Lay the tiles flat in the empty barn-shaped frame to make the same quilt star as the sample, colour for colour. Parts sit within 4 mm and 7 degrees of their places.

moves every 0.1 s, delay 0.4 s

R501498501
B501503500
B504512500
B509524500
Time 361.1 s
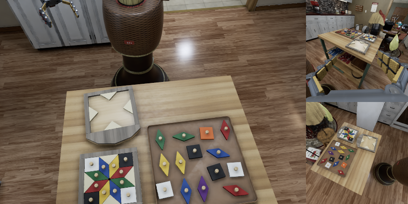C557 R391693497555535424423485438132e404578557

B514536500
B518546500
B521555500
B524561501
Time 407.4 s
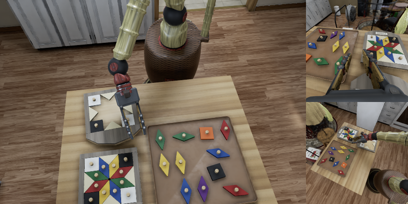C557 R486725359527559424406500466040e504619485

R563505477503499501500
R563507477504500501500
R562507477504500501500
R562510477505499502500
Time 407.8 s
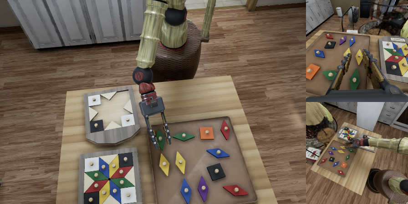C557 R512726349528558424406500465040e514620480

R560510478505499502500
R552510481505500502500
R541509485504500501500
R529507489
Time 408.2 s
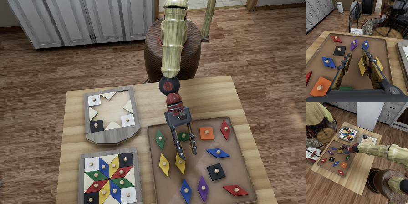C557 R537730339527563427406500465040e524622473

R519506494501499500500
R511504497501500500500
R506502499
R502501500
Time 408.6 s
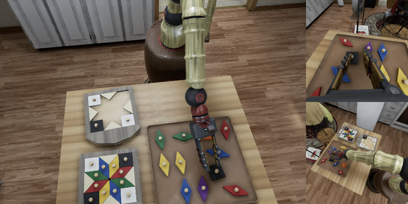C557 R559735330525569432406500465040e534625462

hold
hold
hold
hold
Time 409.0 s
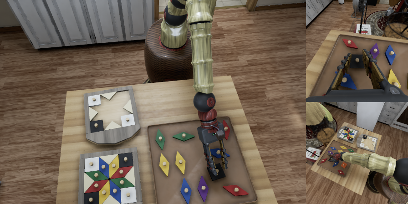C557 R565738328525571434407500464040e537627459

hold
hold
R498499502
R497499503
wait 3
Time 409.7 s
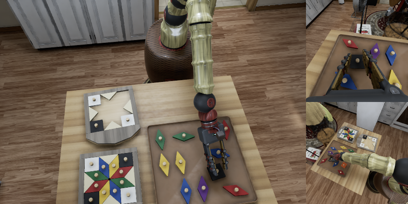C557 R565738328525571434407500464040e537627459

R500505501500500500483
R499509501
R499512502
R499509501
R499507503
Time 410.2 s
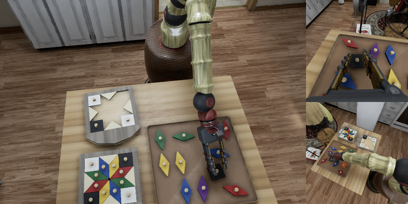C557 R565738328525571434407500464040e537627459

R499503502
R499500501
hold
R499499502
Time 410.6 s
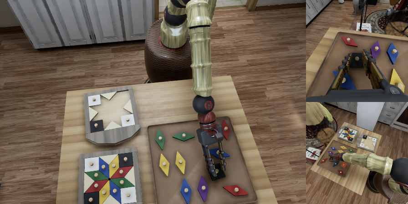C557 R565743328525571434407500464029e537630457

R499499502500499500477
hold
hold
hold
hold
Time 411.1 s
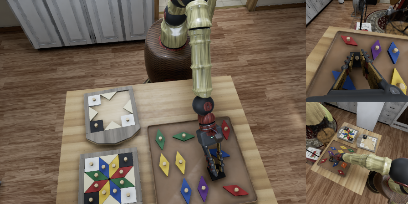C557 R565744328525571434407500464023e537630457

hold
hold
hold
hold
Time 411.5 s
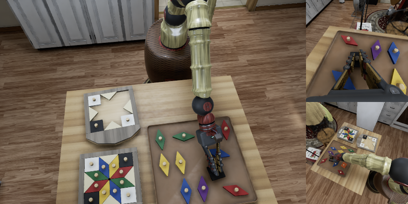C557 R565744328526571434407500464014e537630457

hold
R498492503
R496485504
R490476510499501499500
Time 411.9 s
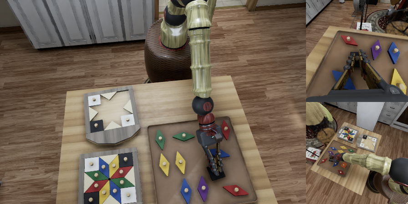C557 R565744328526571434407500464013e537630457

R482473517498501499500
R469471529497501499500
R458473538497501499500
R452479544497501499500
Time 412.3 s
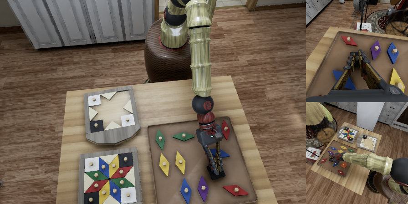C557 R564740329526571434407500464013e536627460

R450485545497501499500e480484535
R450491546498501499500
R449494546499501499500
R449496546499501500500
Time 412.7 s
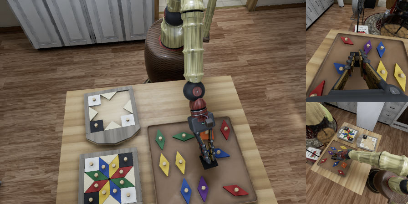C557 R553731339526568431406500465013e531620471

R449496546499501500500
R449498546
R448499546500501500500
R448501547501502500500
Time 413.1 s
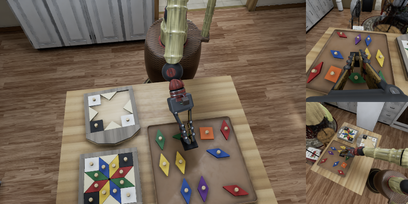C557 R534726357526564428406500466013e524614487

R448502547
R449503546502502501500
R449504546
R449504546503501501500
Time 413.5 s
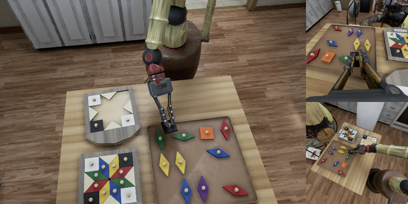C557 R511725377525563426405500468013e518610503

R449506546504501501500
R449508546504502501500
R450510545504502502500
R456510539504501502500
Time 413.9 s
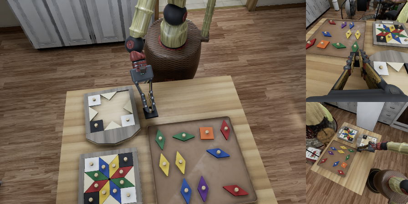C557 R493726394523564427405500470013e515609509

R465509532504501502500
R475508523503501501500
R483507516
R490506509502500501500
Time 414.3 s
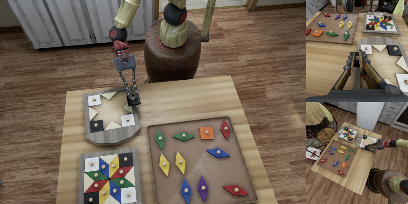C557 R473729412521567429404500472013e510608513

R495504505
hold
R501500502
hold
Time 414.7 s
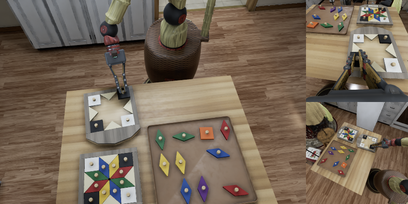C557 R462733422520569431404500472013e505609514

hold
hold
hold
hold
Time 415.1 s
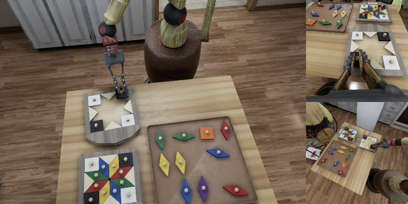C557 R461735423519571432404500472013e504609513

R502498500
R503498500
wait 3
R500502500
R501506500500500499500
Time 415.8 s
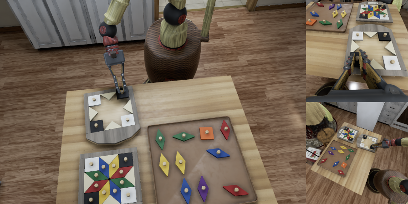C557 R461735423519571432404500472013e504609513

R501507500
R501505501
hold
hold
hold
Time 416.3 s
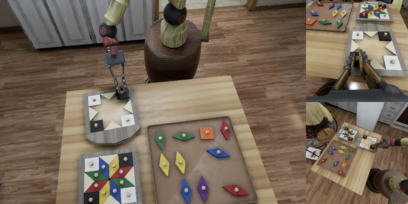C557 R461736423520571432404500472013e503610513

hold
hold
hold
R501499501499500501500
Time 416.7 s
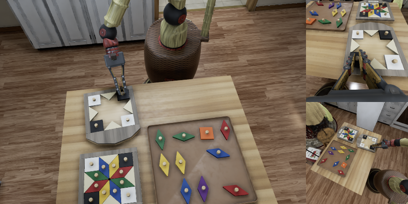C557 R461738423520570432404501472013e502610512

R501501501
R501503501
R501503501
R501503501
R502503502
R502502503
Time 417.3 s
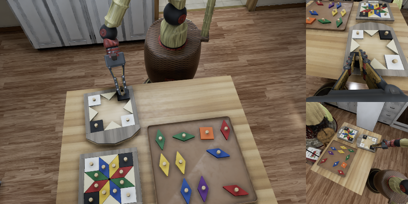C557 R461738423520570431404500472013e502611512

R503501504
hold
R502499502
hold
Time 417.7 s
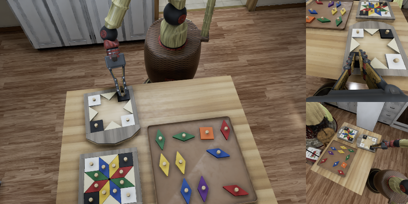C557 R461740423520570431404500472013e501611511

hold
R501499501500500500512
hold
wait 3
R501498501
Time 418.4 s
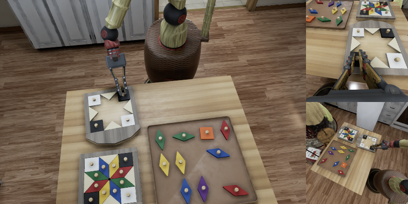C557 R462741424520570431404500472013e501612511

hold
hold
hold
hold
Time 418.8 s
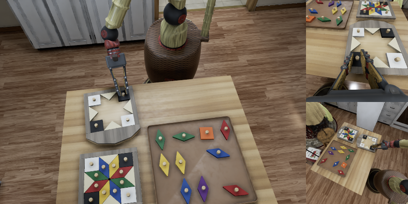C557 R462741424519570431404500472025e501612511

R502492500
R504485498499500500515
R512476492498500499500
R522473485497500499500
R536473474495500499500
R548479465493500498500
R555486459493500498500
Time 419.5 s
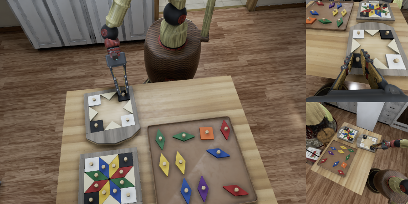C557 R464736422520569431404500472025e504610513

R557491458495501498500
R558496458
R557499458
R557503458500500500500
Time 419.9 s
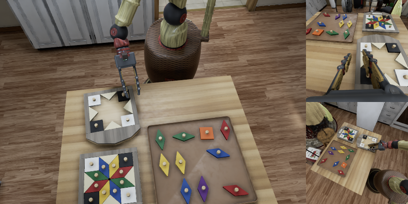C557 R478729411521564426404500473040e511608515

R557506459501500500500
R556509459503500501500
R554511460505501501500
R547512465505501501500
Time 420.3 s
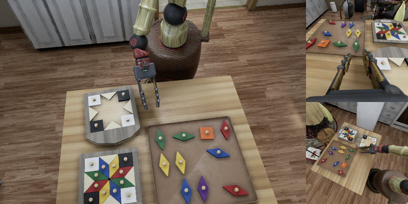C557 R503728392520562425403500474040e519610510

R538512473505500501500
R526510481
R517508487502500500500
R509506493
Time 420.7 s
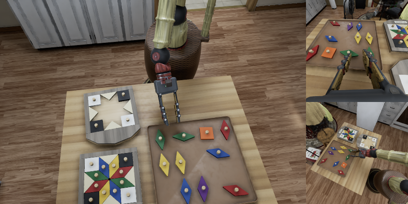C557 R522732377518567428403500475040e522612502

R505504497
R502501499
hold
hold
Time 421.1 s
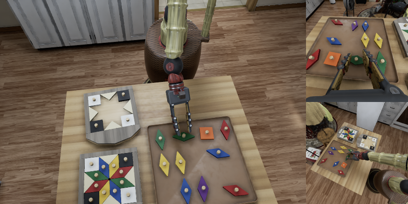C557 R533737369517570431403500475040e526614492

hold
hold
hold
R497498501
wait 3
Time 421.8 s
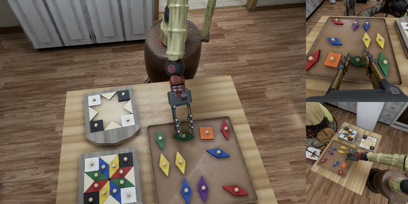C557 R534738368518570431403500475040e526615491

R499504502500500500483
R499509502
R499512502
R499509501
R499506501
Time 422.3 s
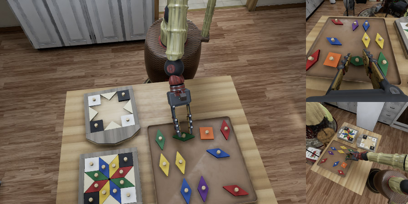C557 R533738368518570431403500475040e526615490

R499503501
hold
hold
hold
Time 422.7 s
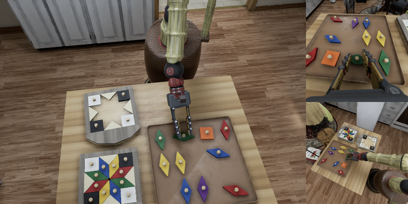C557 R533742369518570431403500475034e526618489

R500499501500500500477
hold
hold
hold
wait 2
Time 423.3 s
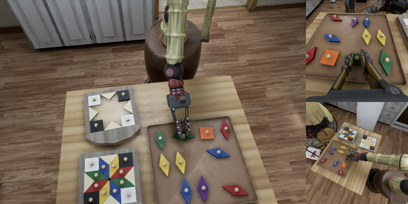C557 R533743369518570431403500475023e526619489

hold
hold
hold
hold
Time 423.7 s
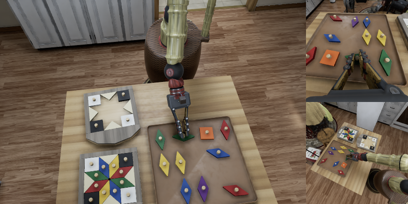C557 R533744369518570431403500475014e526619489

hold
hold
R498492502
R496486502
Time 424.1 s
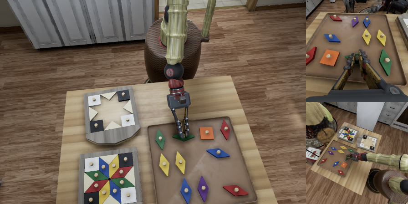C557 R533744369518570431403500475013e526619489

R490477505499500499500
R482473508498501499500
R467470514496502499500
R453473520496504499500
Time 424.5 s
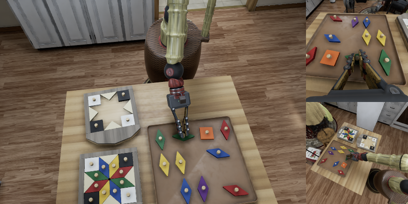C557 R533742369518570431403500475013e526619489

R444479524496504499500
R442486524496504500500
R441491524497505500500
R441495525499505500500
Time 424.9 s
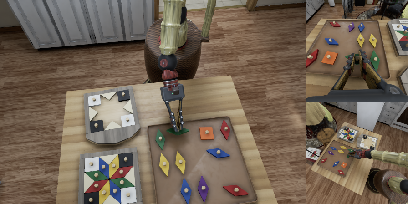C557 R524732373517568428403500477013e524613496

R441499525501505501500
R441502525502505501500
R441505525503505501500
R442507525504505501500
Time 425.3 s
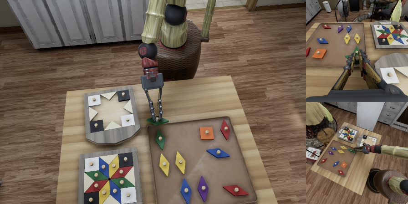C557 R501727382514564424402500483013e519610505

R450508521504504501500
R460509517504503501500
R472509512503503501500
R482509508502502501500
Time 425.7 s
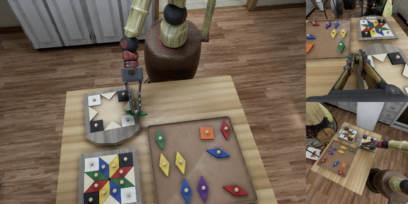C557 R477728393509566425401500488013e513609507

R491507505
R496504503501501501500
R499501502
hold
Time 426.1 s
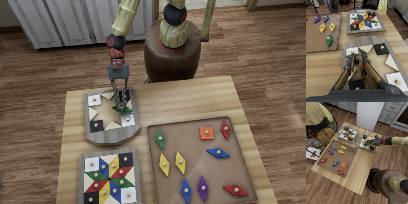C557 R461733399505569428400500493013e506610505

hold
hold
hold
hold
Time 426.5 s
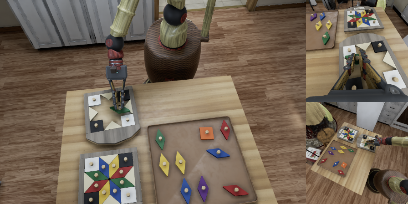C557 R460734400504570429400499494013e505611505

R503498500
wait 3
R500499501
R501501501
R502503501500500499500
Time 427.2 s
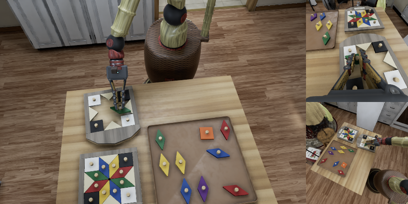C557 R461734400504570429400499494013e505611505

R502504500
R501503500
R500503501
R500503501
R501503501
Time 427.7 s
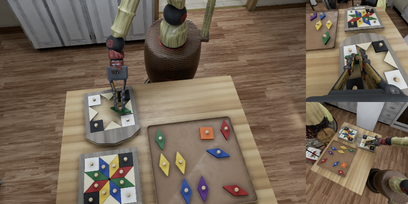C557 R461736400505570429400500494013e504612504

R501503501
R501503501
R501503501
R502503501
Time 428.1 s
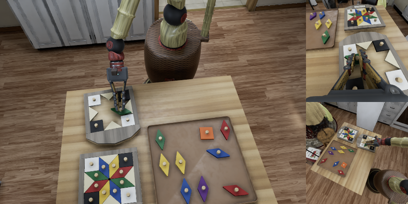C557 R461738399505570429400500494013e504612503

R503503501
R503502501
R503501501
hold
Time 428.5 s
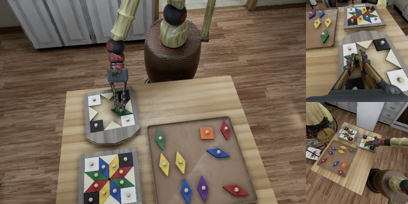C557 R461739399505570429400500494013e503613502

hold
hold
R501498501500500500512
hold
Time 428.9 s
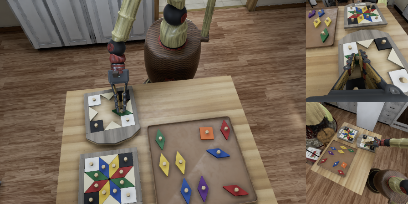C557 R462741399505570429400500494013e503614502

hold
hold
hold
hold
hold
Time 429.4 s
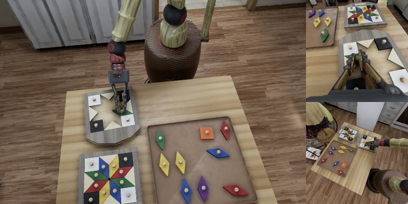C557 R462741399505570429400500494013e503614502

hold
R502492500
R505485498499499500515
R513477494498498500500
R524474490497497500500e513490506
